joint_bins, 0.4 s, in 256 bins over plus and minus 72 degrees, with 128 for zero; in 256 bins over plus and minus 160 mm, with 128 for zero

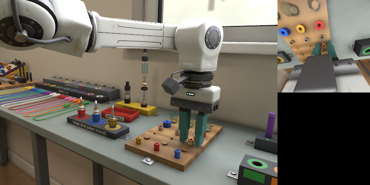R joints -81 47 97 95 -47 -89 -21, 711 127 33, -1 0 -100, 7 -100 0, 26. Torso joints 505. Base. Camera 277 -80 246, 74 63 -23, 65 -76 2

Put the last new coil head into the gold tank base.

128 128 128 127 128 129 129 28 128 128 128 128
